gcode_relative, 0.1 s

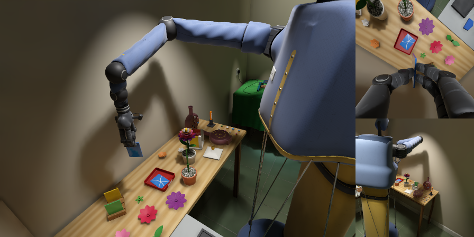R 804 -28 344, 1 3 -100, -2 100 3, 0, tips 0 -11 176, 15 9 177, -15 9 178. Base. Camera 415 698 883, 16 -86 -48, -99 -12 -12

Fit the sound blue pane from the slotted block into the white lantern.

G91 G1 X-16.4 Y-19.6 Z8.7 A-0.3 B-0.2 C-4.9 S0.0
